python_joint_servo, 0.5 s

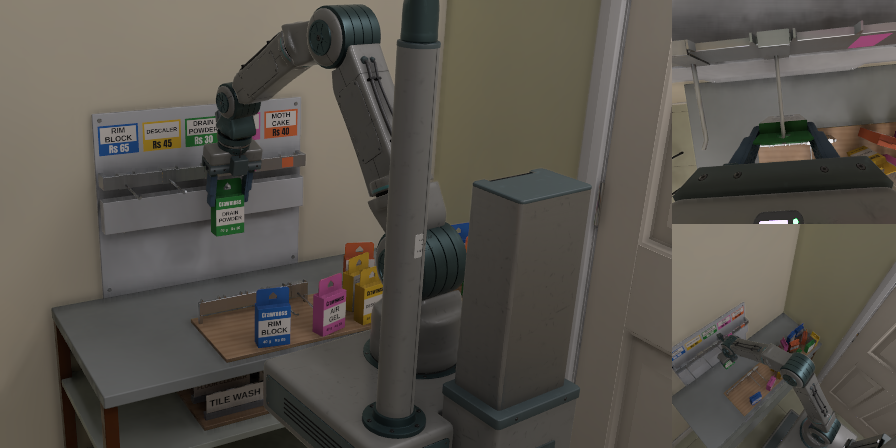R joints -2 29 2 95 -4 42 11, 644 25 239, 25 -2 -97, -9 -100 0, 63. Torso joints 533. Base. Camera -882 835 818, 76 -54 -34, -57 -82 3
arm.servo_j([-0.034, 0.503, 0.030, 1.653, -0.074, 0.735, 0.199])
arm.gripper.move(0.063)
torso.move(0.533)
base.move(0.000, 0.000, 0.000)

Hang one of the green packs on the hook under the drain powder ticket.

arm.servo_j([-0.023, 0.649, 0.031, 1.411, -0.072, 0.826, 0.174])
arm.gripper.move(0.061)
